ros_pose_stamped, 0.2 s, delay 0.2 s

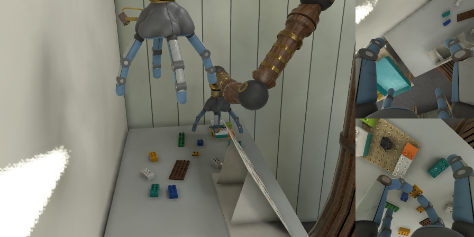R 354 -562 75, 0 0 -100, 46 89 0, 25, tips 0 -21 163, 116 0 177, 0 23 163, -116 0 176. L 773 152 551, 0 0 -100, 0 -100 0, 195, tips 0 110 179, 110 0 179, 0 -110 179, -110 0 179. Camera 964 912 769, -25 -90 -37, -96 28 -5
right_pose: {position: {x: 0.3536, y: -0.5619, z: 0.0750}, orientation: {x: 0.235, y: 0.972, z: -0.001, w: 0.002}}
right_gripper: {position: 0.0246}
right_thumb: {thumb_x: 0.0000, thumb_y: -0.0213, thumb_z: 0.1629}
right_index: {index_x: 0.1158, index_y: 0.0000, index_z: 0.1767}
right_middle: {middle_x: 0.0002, middle_y: 0.0229, middle_z: 0.1629}
right_ring: {ring_x: -0.1161, ring_y: 0.0000, ring_z: 0.1765}
left_pose: {position: {x: 0.7730, y: 0.1524, z: 0.5510}, orientation: {x: 1.000, y: 0.000, z: -0.001, w: 0.000}}
left_gripper: {position: 0.1954}
left_thumb: {thumb_x: 0.0000, thumb_y: 0.1097, thumb_z: 0.1788}
left_index: {index_x: 0.1098, index_y: 0.0000, index_z: 0.1788}
left_middle: {middle_x: 0.0000, middle_y: -0.1097, middle_z: 0.1789}
left_ring: {ring_x: -0.1098, ring_y: 0.0000, ring_z: 0.1788}

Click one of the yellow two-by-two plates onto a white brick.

right_pose: {position: {x: 0.2991, y: -0.6102, z: 0.0642}, orientation: {x: 0.123, y: 0.992, z: -0.001, w: 0.003}}
right_gripper: {position: 0.0099}
right_thumb: {thumb_x: 0.0000, thumb_y: -0.0088, thumb_z: 0.1537}
right_index: {index_x: 0.1164, index_y: 0.0000, index_z: 0.1764}
right_middle: {middle_x: 0.0002, middle_y: 0.0030, middle_z: 0.1484}
right_ring: {ring_x: -0.1163, ring_y: 0.0000, ring_z: 0.1763}
left_pose: {position: {x: 0.7729, y: 0.1520, z: 0.5510}, orientation: {x: 1.000, y: 0.000, z: -0.001, w: 0.000}}
